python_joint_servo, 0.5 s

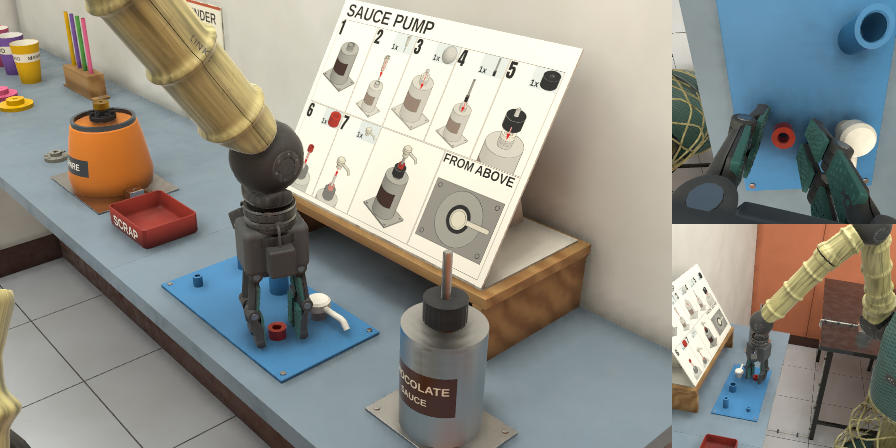R joints 149 -11 -20 124 36 -34 -72, 599 -323 27, 1 0 -100, 48 -88 0, 42. Torso joints 464. Camera -241 -538 599, 88 14 -45, 15 -99 -2
arm.servo_j([2.607, -0.187, -0.352, 2.158, 0.622, -0.601, -1.252])
arm.gripper.move(0.042)
torso.move(0.464)

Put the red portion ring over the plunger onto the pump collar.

arm.servo_j([2.615, -0.190, -0.355, 2.158, 0.618, -0.610, -1.249])
arm.gripper.move(0.018)
